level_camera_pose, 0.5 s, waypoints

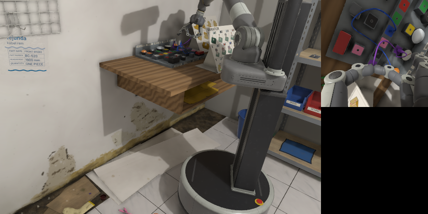R 265 353 1925, -24 97 3, -94 -24 25, 0, tips 0 -12 158, 30 97 176, 0 6 161, -30 99 175. Base. Camera 1351, 3 45 89, 100 -7 0
R566588731476597503406476525000t500500500i500500500m500500500r500500500 B500500500

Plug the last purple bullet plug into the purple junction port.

R573580719469595497445485582000t500506497i500498501m500486491r500497501
